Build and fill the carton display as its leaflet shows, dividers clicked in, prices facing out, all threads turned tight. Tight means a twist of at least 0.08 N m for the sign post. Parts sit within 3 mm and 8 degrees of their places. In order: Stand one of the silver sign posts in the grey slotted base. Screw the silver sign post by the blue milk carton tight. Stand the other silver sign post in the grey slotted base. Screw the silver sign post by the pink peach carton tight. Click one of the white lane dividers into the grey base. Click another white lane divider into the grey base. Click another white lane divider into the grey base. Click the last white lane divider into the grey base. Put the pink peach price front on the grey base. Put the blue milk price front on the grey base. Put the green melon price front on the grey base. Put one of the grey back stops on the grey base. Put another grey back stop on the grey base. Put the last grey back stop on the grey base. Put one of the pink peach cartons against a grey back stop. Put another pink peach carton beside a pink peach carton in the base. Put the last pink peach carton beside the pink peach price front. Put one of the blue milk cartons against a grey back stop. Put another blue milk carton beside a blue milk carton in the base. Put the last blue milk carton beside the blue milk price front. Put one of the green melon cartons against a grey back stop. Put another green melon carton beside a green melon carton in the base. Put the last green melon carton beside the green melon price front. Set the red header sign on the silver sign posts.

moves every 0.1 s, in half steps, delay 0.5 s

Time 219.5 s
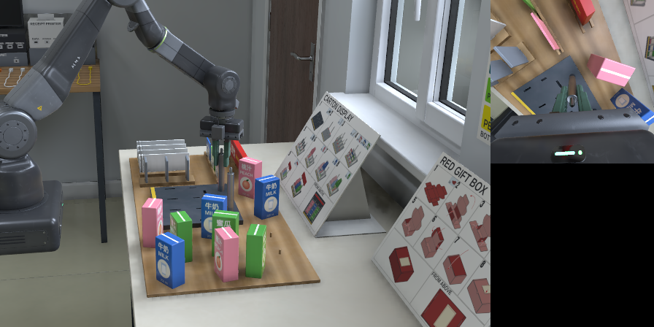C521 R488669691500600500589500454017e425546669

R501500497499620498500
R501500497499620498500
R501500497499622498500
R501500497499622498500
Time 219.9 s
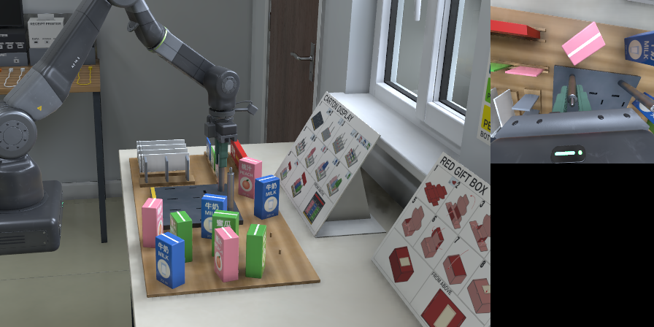C521 R488669691500600500520500402017e425547669

R501500497499620498500
R501500497499620498500
R500500496499620498500
R500500496499620498500
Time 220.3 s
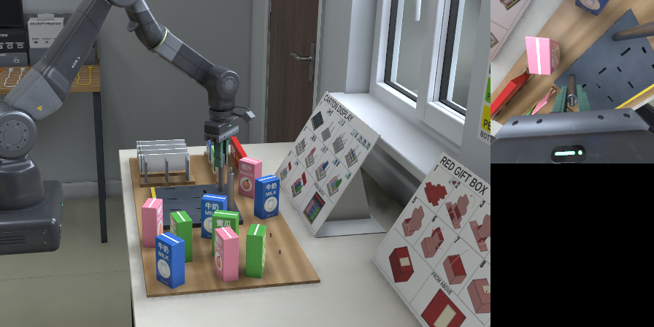C521 R488669691500600500445500416017e425546669

R500500496500620500500
R500500496500590500500
R500500496500542500500
hold
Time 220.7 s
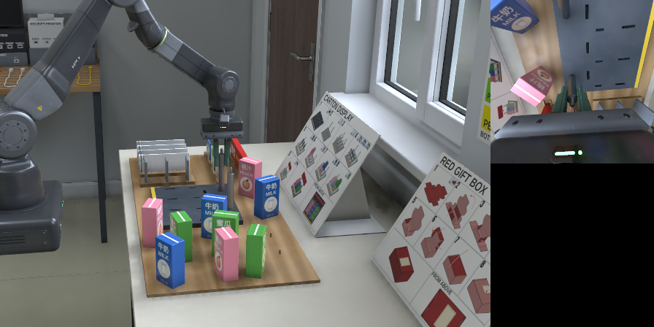C521 R488669691500600500400500503017e425547669

hold
R499498498500500500500
hold
hold
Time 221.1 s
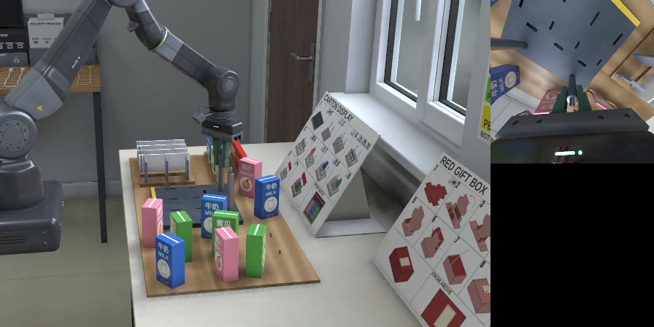C521 R488669691500600500427500569017e425547669

hold
R499498498500500500500
hold
hold
hold
R499498498500500500510
R499498498500500500508
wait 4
R497498499500498500500
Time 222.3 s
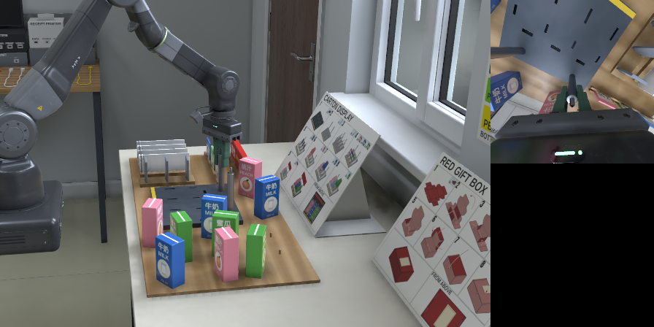C521 R488669691500600500429500570017e425547669

R498500497500462500500
R498500497500414500500
R498500497500388500500
R499500498500380500500
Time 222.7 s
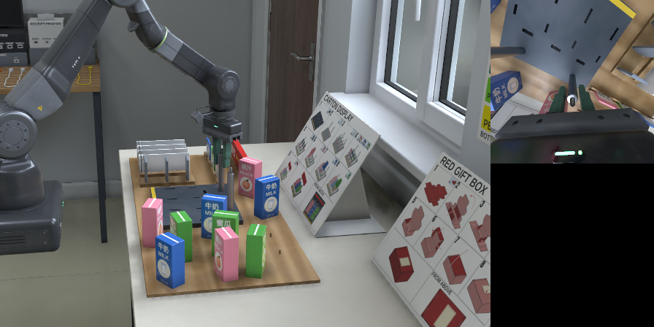C521 R488669691500600500429500570025e425547669

R499498498500380500500
R499498498500380500500
R497498499500380500500
R497500499500380500500
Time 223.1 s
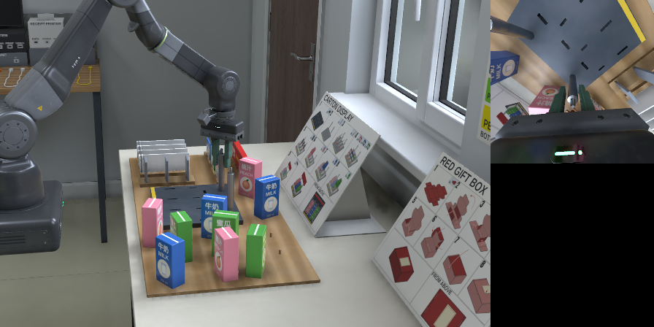C521 R488670691500600500403500525025e425547669

R499498498500380500500
R499498498500378500500
R499498498500378500500
R499498498500380500500
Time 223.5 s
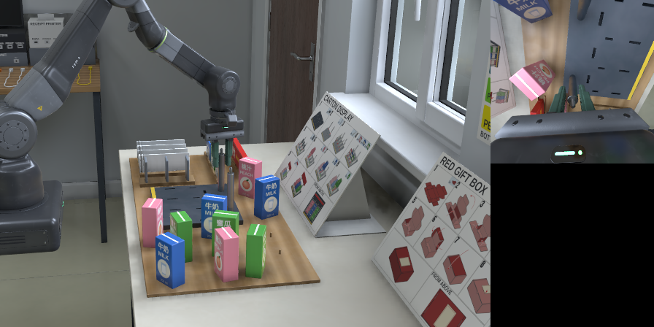C521 R488670691500600500420500440025e425547669

R499498498500380500500
R499498498500380500500
R497498499500380500500
R497500499498380501500
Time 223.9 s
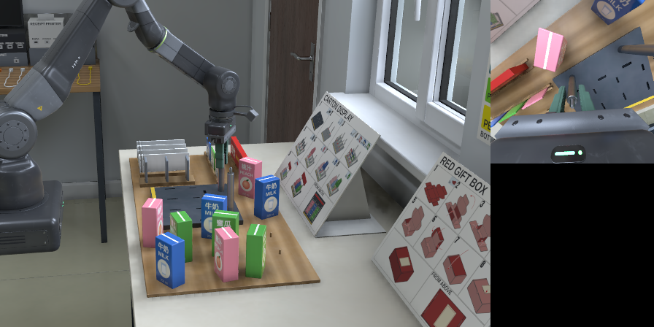C521 R488670691500600500486500401025e425547669

R499500498498380501500
R499498498500380500500
R498498497500380500500
R496498497500380500500
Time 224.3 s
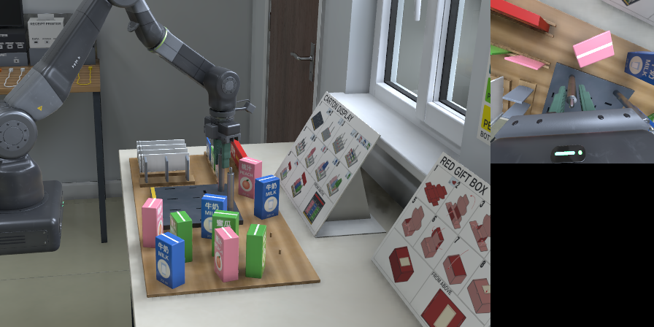C521 R488670691500600500576500435025e425547669

R497498499500380500500
R499498498500380500500
R499498498500378500500
R499500498500378500500
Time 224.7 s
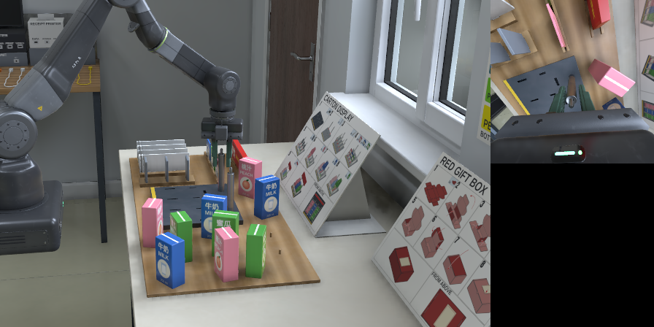C521 R488670691500600499598500519025e425547669

R499498498500380500500
R499498498500382500500
R499498498500416500500
R499498498500464500500
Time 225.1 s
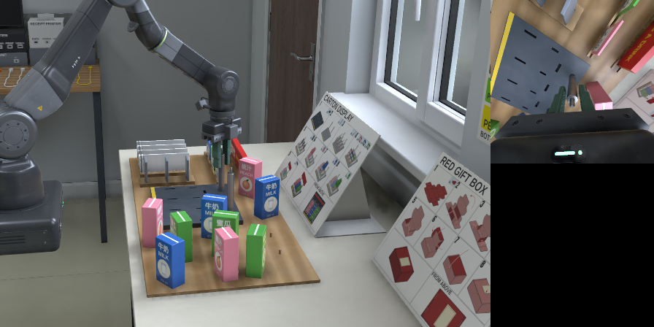C521 R488670691500600499546501589025e425547669

R497498499500492500500
hold
hold
hold
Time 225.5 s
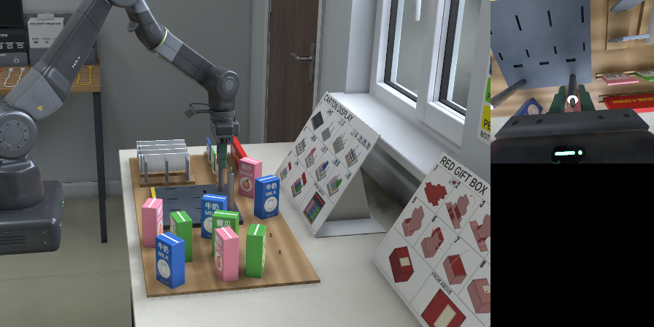C521 R488670691500600499473501596025e425547669

R499500498500500500483
hold
hold
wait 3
R499498498500514500500
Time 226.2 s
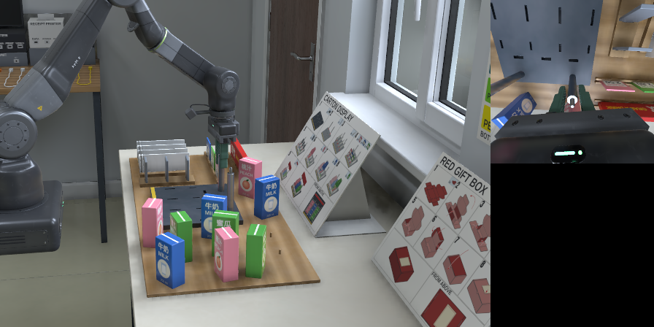C521 R488670691500600499466501594025e425547669

R499498498500560500500
R499498498502600499500
R499498498502618499500
R499498498500620500500
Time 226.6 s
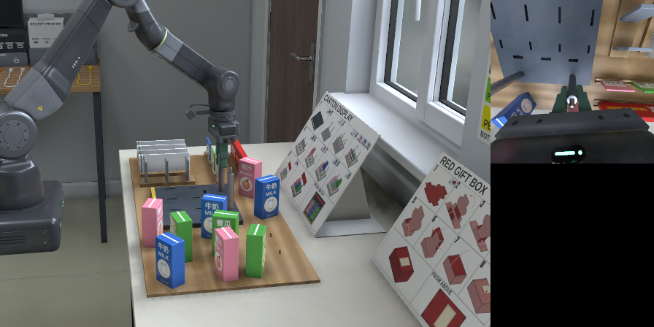C521 R488670691500600499466501594017e425547669

R499498498500620500500
R499498498499620498500
R499498498499620498500
R499498498499620498500
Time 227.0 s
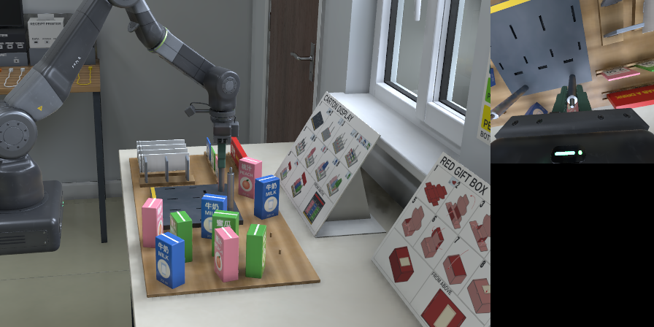C521 R488670691500600500516500599017e425547669

R499498498499622498500
R499498498499622498500
R499498498499620498500
R501498497499620498500
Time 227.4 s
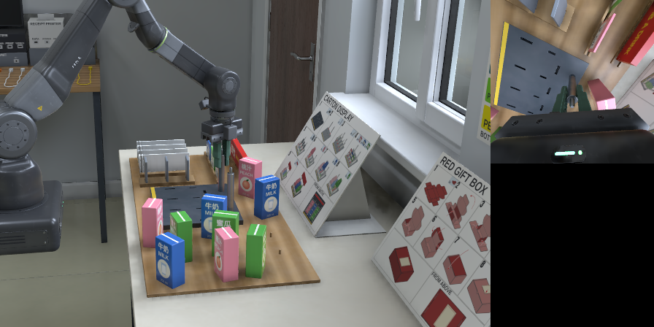C521 R488670691500600500587500549017e425547669

R501498497499620498500
R501498497499620498500
R501498497499620498500
R501498497500620500500
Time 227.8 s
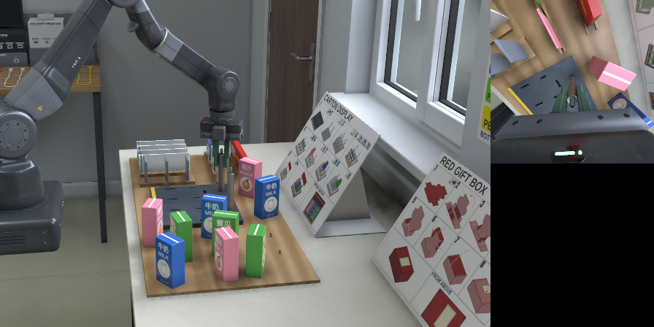C521 R488670691500600500593500462017e425547669

R501498497500620500500
R501498497499620498500
R501498497499622498500
R501498497500622500500
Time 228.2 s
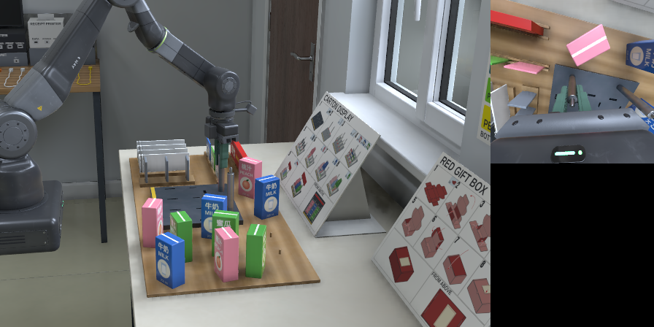C521 R488670691500600500529500404017e425547669

R501498497500620500500
R501498497500620500500
R501498497500620500500
R501498497500620500500
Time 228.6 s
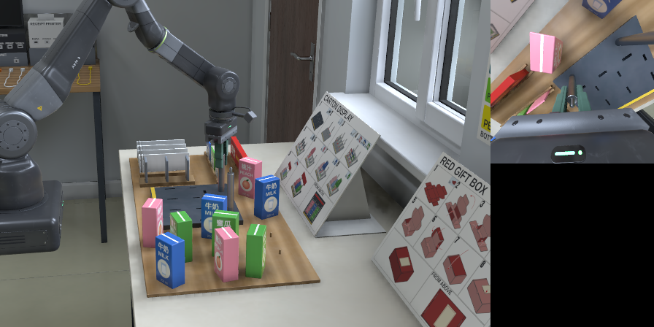C521 R488670691500600500453500412017e425547669

R500498496500622500500
R499498498500608500500
R501498497499564498500
hold
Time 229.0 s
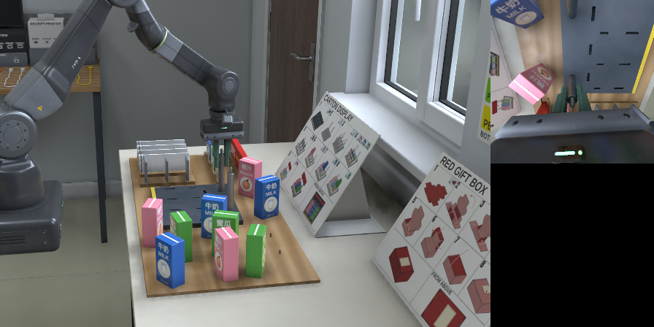C521 R488670691500600500402500482017e425547669

hold
R499498498500500500500
hold
hold
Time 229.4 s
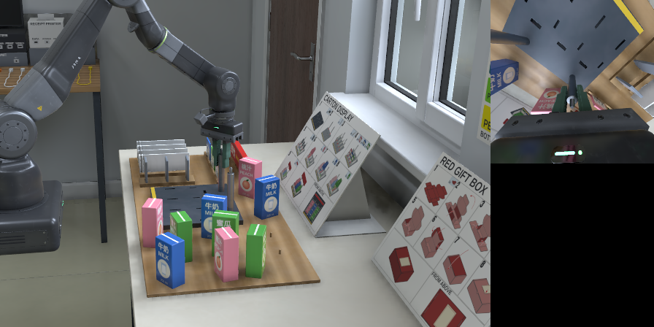C521 R488670691500600500425500566018e425547669

hold
hold
R499498498500500500510
R499498498500500500507
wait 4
R497482499500502500500
R499452498
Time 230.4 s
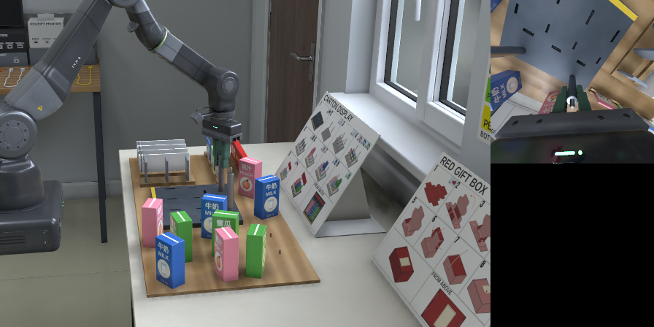C521 R488670691500600500427500569017e425547669

R499428498500498500500
R497420499500494500500
R489432509500480500500
R472454520500456500500
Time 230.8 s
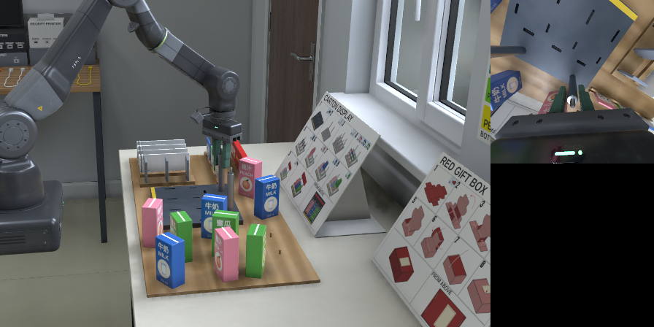C521 R488669691500600499428500569024e425546669

R453474535500432500500
R438484549500412500500
R429490558500398500500
R424492561501394502500
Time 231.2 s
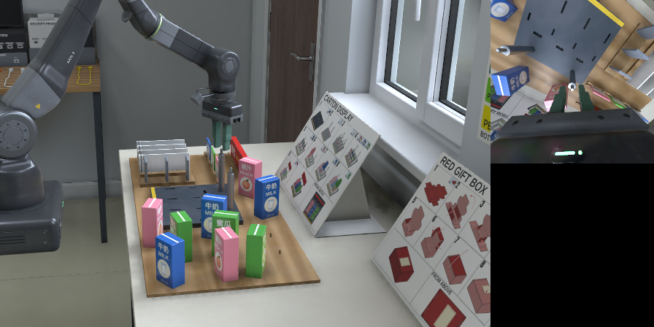C521 R487654692500600500423500564024e418540665

R424496561501396502500
R426500560500396500500
R426506560500394500500
R426512560501394502500
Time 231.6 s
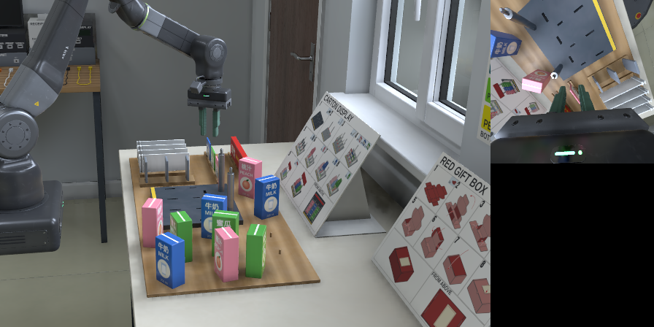C521 R475650702501600499400501507024e409536667

R429524554501398502500
R438536549501402502500
R447550541501404502500
R459564532501408502500
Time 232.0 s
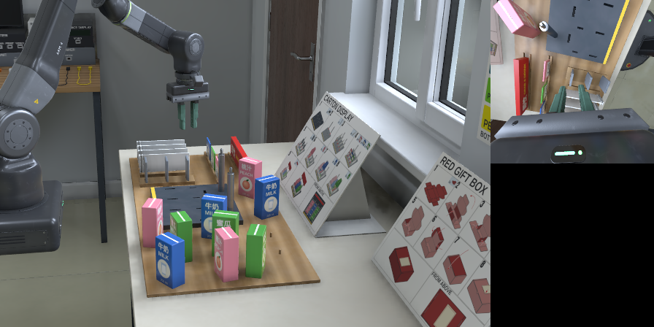C521 R461650713501600499418500442024e402534671

R472568520500432500500
R484566509502468499500
R492548502
R497522499
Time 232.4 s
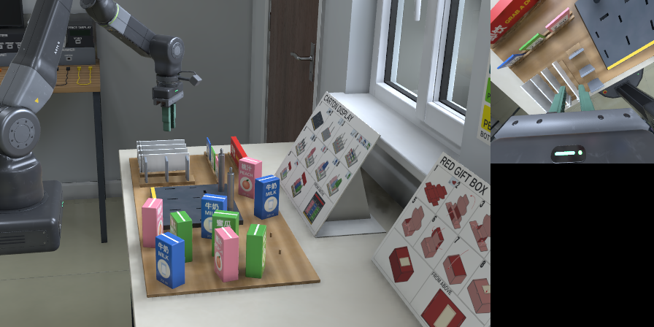C521 R446658726500600500489500401024e396536680

hold
R499496498500500500500
hold
R499498498
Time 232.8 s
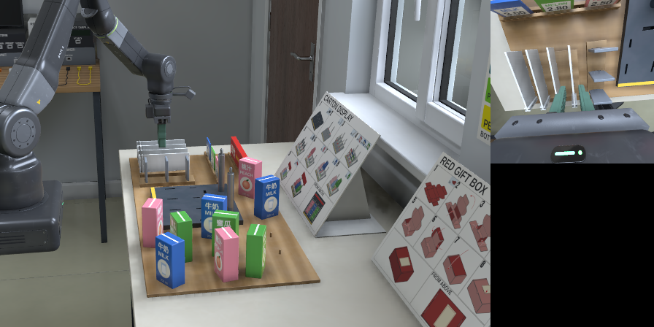C521 R442671729500600500520500402024e398542688

R500512496500500500491
R500532496
R500546496
R501548497
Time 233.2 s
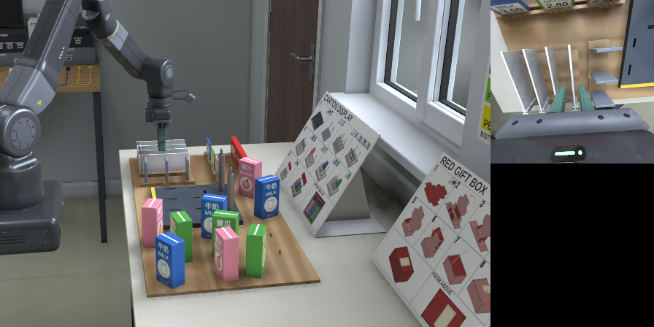C521 R442672729500600500520500402024e399542688

R501536497
R499516498
hold
hold
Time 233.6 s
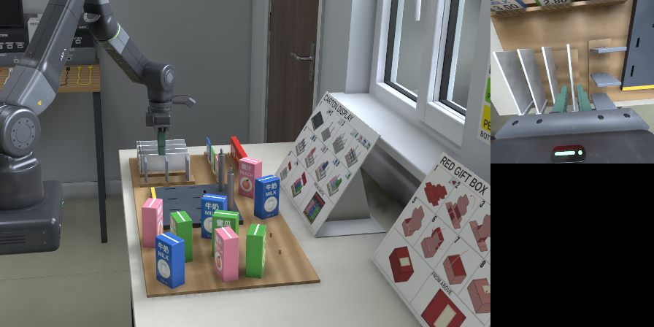C521 R442677729500600500520500402015e400544690

hold
R499498498500500500485
hold
hold
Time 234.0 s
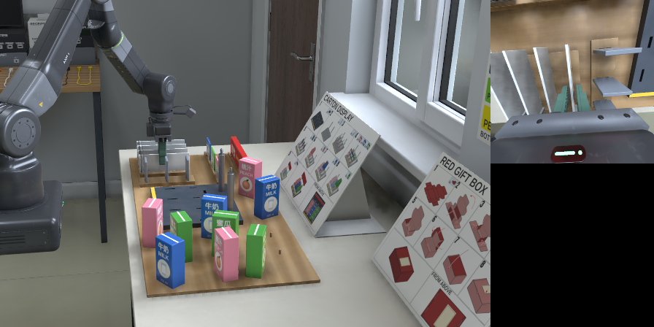C521 R442683729500600500520500402015e402548694

hold
hold
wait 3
R499480498
R500460496
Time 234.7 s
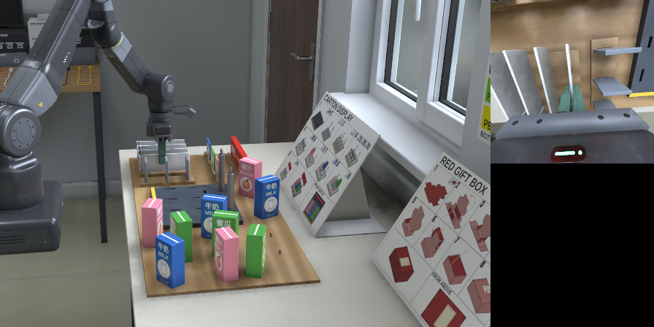C521 R442683729500600500520500402003e402548694

R502438487
R506424474
R515420446
R525432417
R532452393
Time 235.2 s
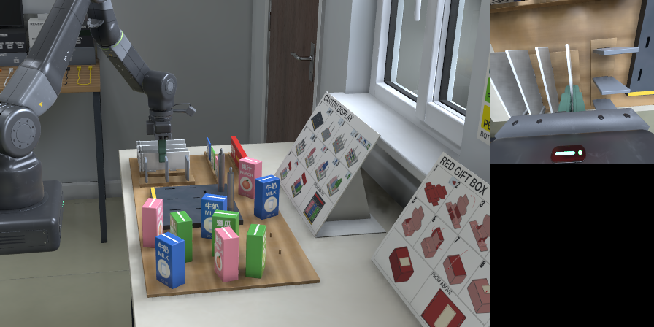C521 R442679729500600500520500402003e401546692

R536472381
R538486376
R539496373
R539500370
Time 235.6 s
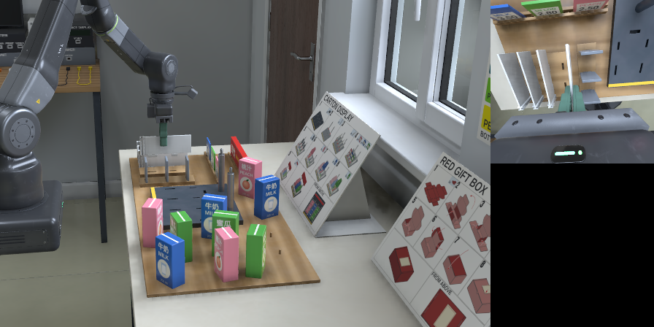C521 R446663718500600500520500402003e398536678

R539500370
R540500372
R539504373
R540516375
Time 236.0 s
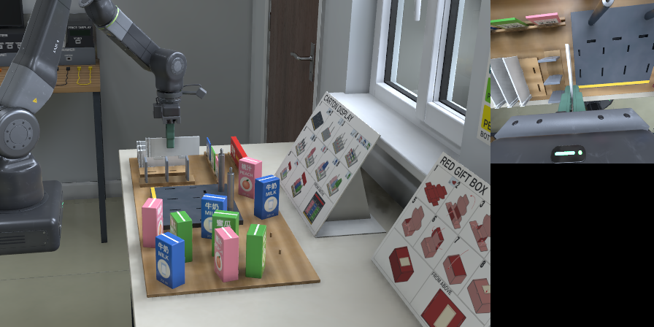C521 R453660696500600500520500402003e400532667

R538530380
R532552397
R523568423
R513570454
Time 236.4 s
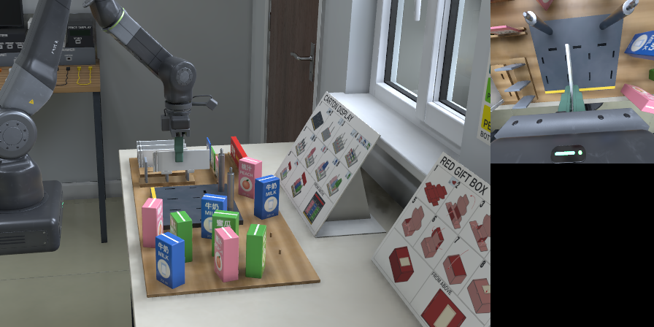C521 R463660665500600500520501402003e406529652

R504560479
R499536494
R499512498500502500500
hold
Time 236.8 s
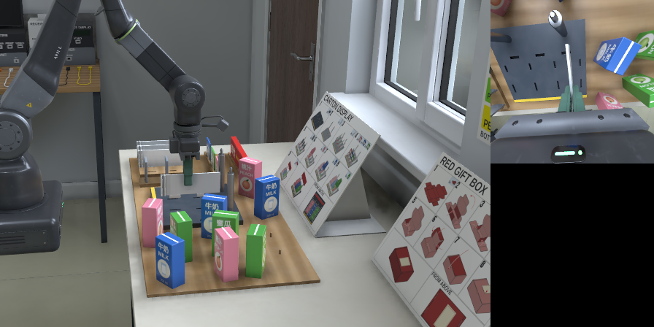C521 R470670644499600500520500402003e419534645

hold
hold
hold
R498498501
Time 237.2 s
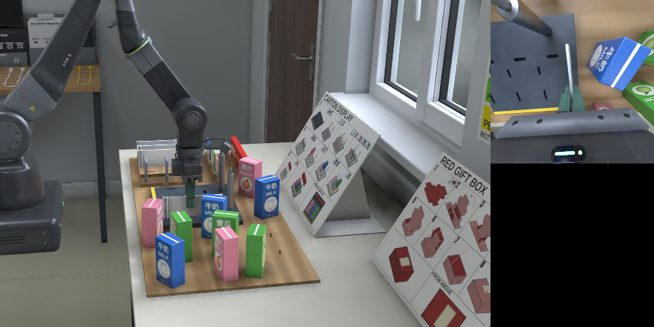C521 R471679641500600500520500402003e426539646

R497498502
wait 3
R500500500
R503502501
R503506501
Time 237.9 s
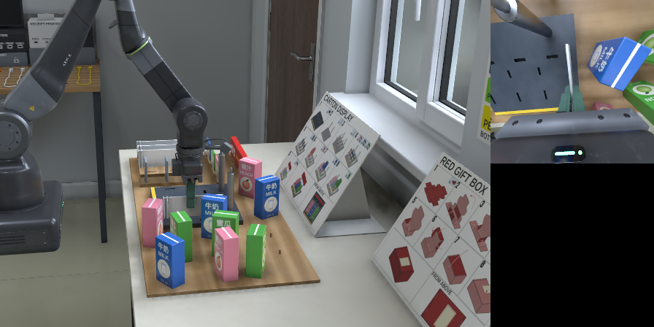C521 R471678641499600500520500402003e426539646

R500508500
R497508499
hold
hold
hold
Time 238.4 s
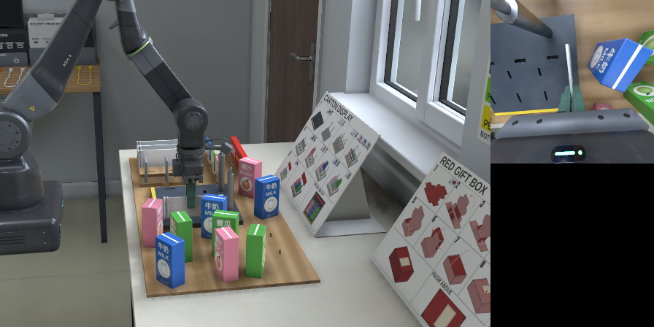C521 R471679641499600500520500402003e426539646

R497506499
R498512501
R500514500
R500516500
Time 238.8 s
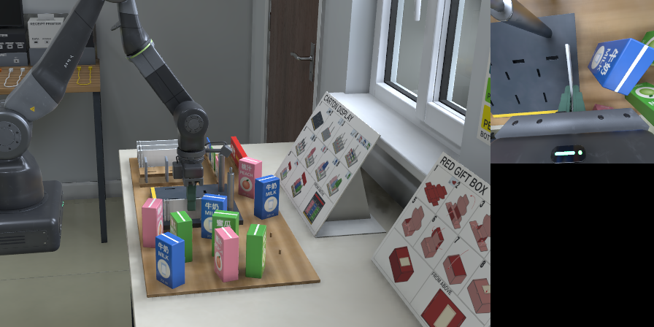C521 R471681641499600500520500402003e427541646

hold
hold
R499506498
R499498498
R499496498
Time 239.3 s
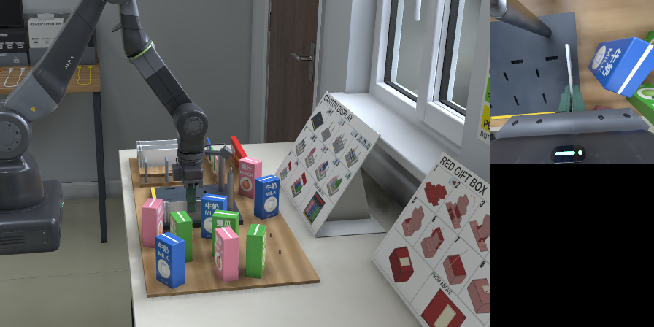C521 R471682641500600500520500402003e429541647

hold
hold
R497498499500500500500
hold
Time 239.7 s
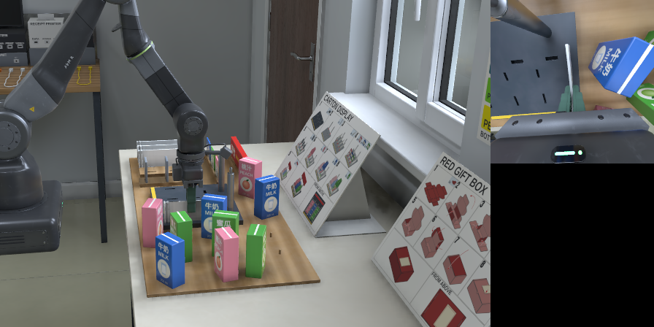C521 R471682641500600500520500402003e428541647

hold
hold
R497498499500500500521
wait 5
R500490500
R500462500
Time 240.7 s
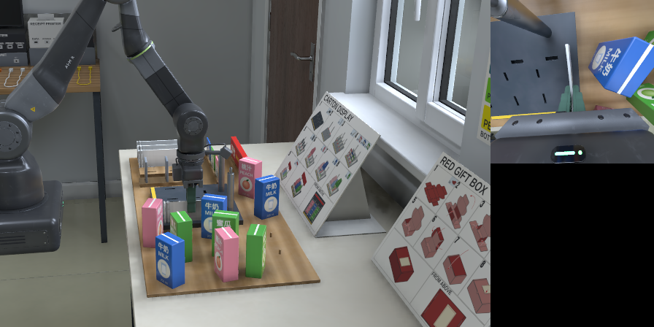C521 R471682641500600500520500402003e428541647

R497442504
R493444516
R487458537
R477470573
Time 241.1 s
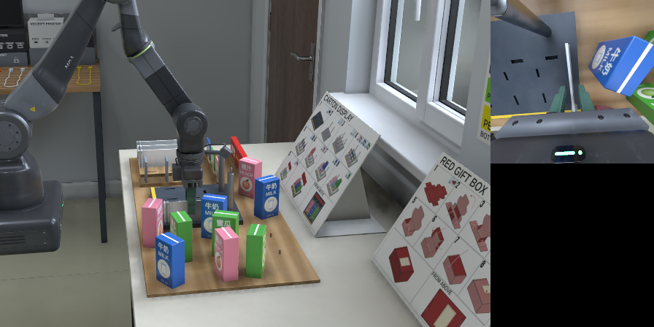C521 R471681641500600500520500402024e428541646

R467480601
R461490618
R458494622
R458498622
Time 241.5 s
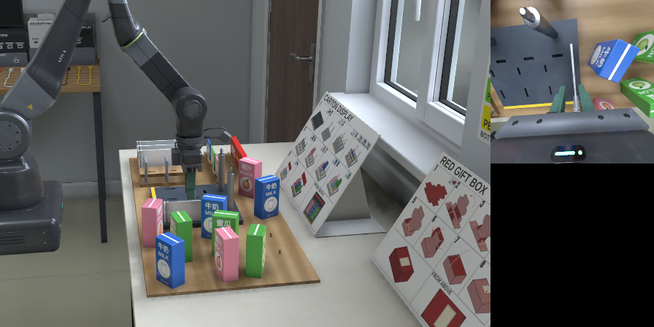C521 R470670645500600500520500402024e418535646

R460498621
R460500621503498501500
R461500623
R460500621
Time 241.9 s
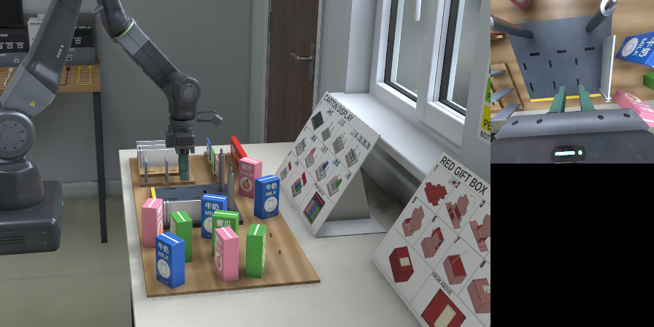C521 R463668666500600499520499402024e412533654

R460500621
R460500621
R460502621
R462506620
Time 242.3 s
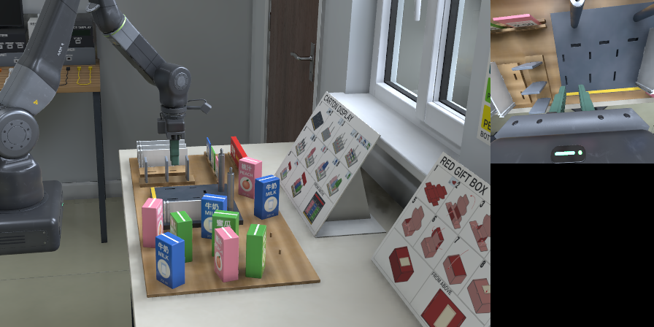C521 R454667695500600500520500402024e405535670

R466512606
R474518576
R485518543
R494508517
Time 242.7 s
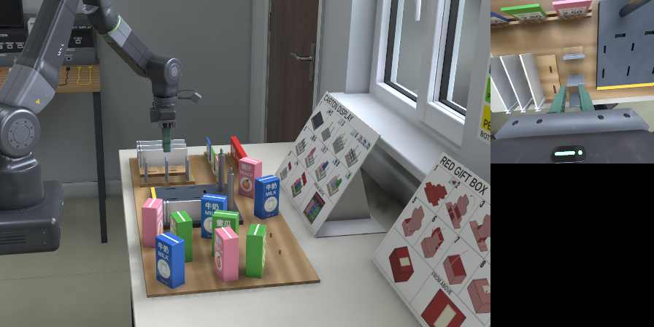C521 R445668721500600500520500402024e399539682

hold
R499498498
hold
hold
